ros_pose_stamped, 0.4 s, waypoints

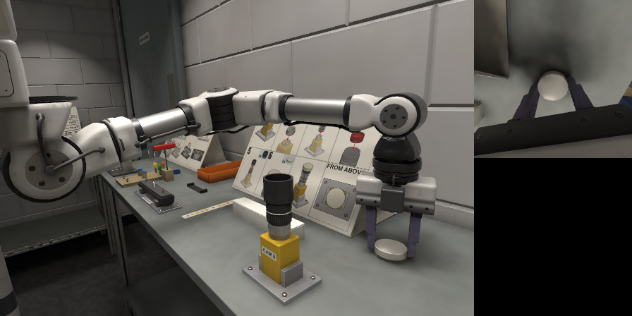R 711 -330 21, 0 0 -100, 39 -92 0, 50. Base. Camera 249 -555 289, 55 81 -22, 82 -57 -6
pose: {position: {x: 0.7106, y: -0.3300, z: 0.0210}, orientation: {x: 0.981, y: 0.196, z: 0.001, w: 0.001}}
gripper: {position: 0.0498}
base: {forward: 0.0000, left: 0.0000, turn_left: 0.000}

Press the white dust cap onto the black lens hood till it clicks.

pose: {position: {x: 0.7097, y: -0.3301, z: 0.1013}, orientation: {x: 0.987, y: 0.159, z: 0.001, w: 0.001}}
gripper: {position: 0.0403}
base: {forward: -0.0001, left: 0.0001, turn_left: 0.000}
